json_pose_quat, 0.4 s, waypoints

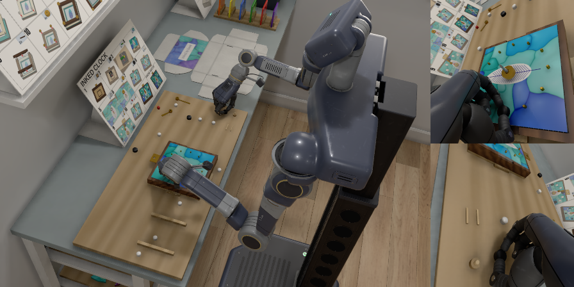R 397 -338 29, 0 0 -100, 52 85 0, 5, tips 18 31 107, 18 60 109, 6 43 67, -9 40 60, -21 40 54. L 450 65 52, 1 0 -100, -50 87 0, 6, tips 18 -32 105, 18 -61 108, 6 -45 63, -10 -43 56, -22 -42 51. Base. Camera 95 982 1330, 16 -65 -74, -95 -30 6
{"right": {"position": [0.397, -0.338, 0.029], "rotation": [0.002, 0.269, 0.963, 0.001], "gripper": 0.005, "thumb": [0.018, 0.031, 0.107], "index": [0.018, 0.060, 0.109], "middle": [0.006, 0.043, 0.067], "ring": [-0.009, 0.040, 0.060], "little": [-0.021, 0.040, 0.054]}, "left": {"position": [0.450, 0.065, 0.052], "rotation": [0.003, -0.257, 0.966, 0.000], "gripper": 0.006, "thumb": [0.018, -0.032, 0.105], "index": [0.018, -0.061, 0.108], "middle": [0.006, -0.045, 0.063], "ring": [-0.010, -0.043, 0.056], "little": [-0.022, -0.042, 0.051]}, "base": [0.000, 0.000, 0.000]}

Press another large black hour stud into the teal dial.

{"right": {"position": [0.404, -0.304, 0.073], "gripper": 0.000, "thumb": [0.018, 0.037, 0.103], "index": [0.020, 0.049, 0.103], "middle": [0.006, 0.044, 0.063], "ring": [-0.010, 0.041, 0.057], "little": [-0.021, 0.041, 0.052]}, "left": {"position": [0.449, 0.063, 0.054], "rotation": [0.001, -0.257, 0.966, 0.001], "gripper": 0.014, "thumb": [0.017, -0.026, 0.107], "index": [0.018, -0.068, 0.108], "middle": [0.006, -0.044, 0.065], "ring": [-0.011, -0.042, 0.058], "little": [-0.021, -0.041, 0.053]}}
